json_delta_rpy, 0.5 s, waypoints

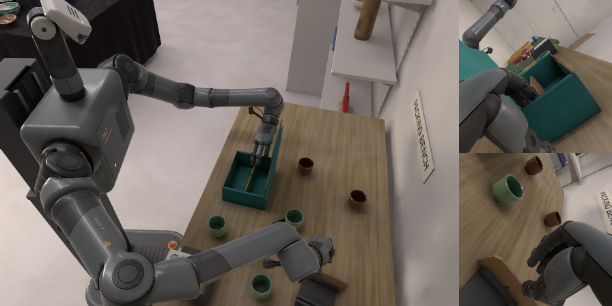R 706 -258 101, 38 -11 -92, 34 94 2, 19, tips 17 29 124, 25 65 124, 6 65 124, -13 40 67. L 547 179 53, -10 -38 -92, 23 89 -39, 60, tips 17 -9 124, 27 -85 125, 6 -85 125, -13 -41 67. Base. Camera 474 -647 941, -3 69 -72, 100 4 0

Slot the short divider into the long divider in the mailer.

{"right": {"position": {"x": -3.6, "y": 0.9, "z": -44.5}, "rotation": {"roll": -0.2, "pitch": -0.4, "yaw": 0.5}, "thumb": {"thumb_x": 0.1, "thumb_y": -0.1, "thumb_z": 0.0}, "index": {"index_x": 0.3, "index_y": -0.3, "index_z": 0.0}, "ring": {"ring_x": 0.0, "ring_y": 0.0, "ring_z": 0.1}}, "left": {"position": {"x": 0.0, "y": 0.2, "z": -0.1}, "thumb": {"thumb_x": 0.2, "thumb_y": -0.3, "thumb_z": 0.0}, "index": {"index_x": -0.2, "index_y": 0.2, "index_z": 0.0}, "middle": {"middle_x": 0.0, "middle_y": 0.2, "middle_z": 0.5}, "ring": {"ring_x": 0.0, "ring_y": 0.0, "ring_z": 0.1}}}
